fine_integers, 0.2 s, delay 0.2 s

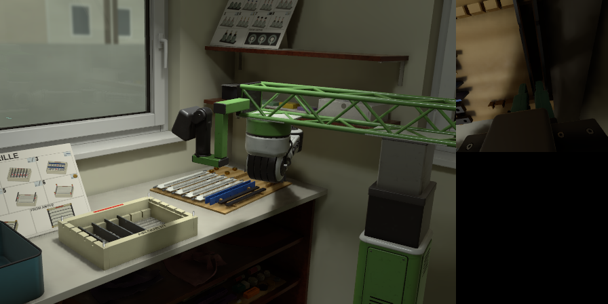R 631 -634 67, 0 -1 -100, -8 -100 1, 14. Base. Camera -322 1280 678, 51 -82 -25, -84 -54 3
63132,-63447,6680,31325,-1303,33,1423,0,0,0

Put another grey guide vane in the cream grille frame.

63102,-63576,4303,31415,-1456,-65,1423,1,-2,-4
